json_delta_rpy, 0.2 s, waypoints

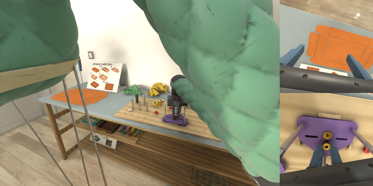R 642 -274 43, 16 5 -99, -31 95 0, 19. L 643 506 288, 0 0 -100, 0 100 0, 110. Base. Camera -77 -389 458, 84 41 -36, 42 -91 -5

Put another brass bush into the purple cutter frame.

{"right": {"position": {"x": -2.1, "y": -0.8, "z": 0.9}, "rotation": {"roll": 0.0, "pitch": -0.3, "yaw": 0.0}, "grip": 0.00}, "left": {"position": {"x": 0.1, "y": -0.7, "z": 0.2}, "rotation": {"roll": 0.1, "pitch": -0.1, "yaw": 0.0}}, "base": {"forward": 0.1, "left": 0.5, "turn_left": 0.0}}
